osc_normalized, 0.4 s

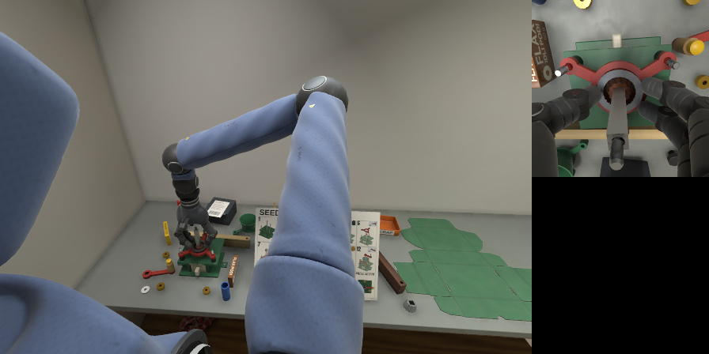R 621 135 119, 0 -1 -100, 1 100 -1, 44, tips 0 -34 176, 15 33 178, -15 33 178. Base. Camera 10 -239 798, 84 16 -51, 19 -98 -1

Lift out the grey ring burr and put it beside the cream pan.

[0.000, 0.000, 0.000, 0.000, 0.000, 0.000, 0.61, 0.000, 0.035, 0.000, 0.000, -0.037, 0.000, 0.000, -0.031, 0.000, 0.000, 0.000, 0.000]
